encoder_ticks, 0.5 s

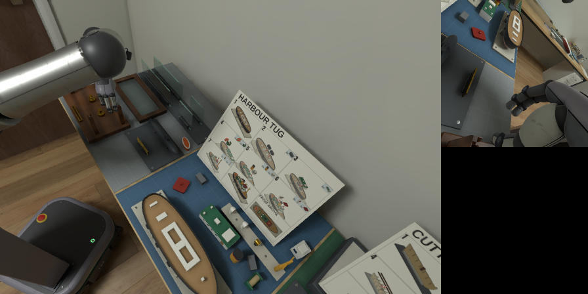R joints 120 46 46 108 114 99 17, 381 -221 954, 2 -1 -100, -84 -55 -1, 34, tips 13 16 104, 20 62 105, 5 62 105, -8 34 55. Torso joints 794. Base. Camera -81 -680 1565, 60 9 -80, 34 -93 15
3408,2569,2573,3277,3345,3176,2239,34,13,16,104,20,62,105,5,62,105,-8,34,55,794,0,0,2048

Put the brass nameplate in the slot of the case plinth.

3513,2698,2484,3521,2977,3183,1847,34,12,15,104,20,63,105,5,62,105,-9,34,55,795,0,0,2048
